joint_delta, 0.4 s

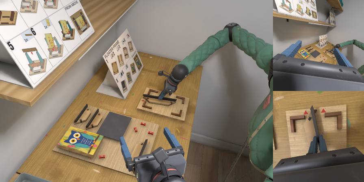R joints 77 69 -98 130 -128 66 61, 625 -305 46, 38 5 -93, 15 -99 0, 8. L joints 24 40 37 122 -72 85 -14, 568 485 508, 56 -83 -7, -82 -56 6, 110. Torso joints 670. Base. Camera 504 957 1008, 17 -78 -60, -95 -28 10

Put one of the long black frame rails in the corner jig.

R510510511510519511491492
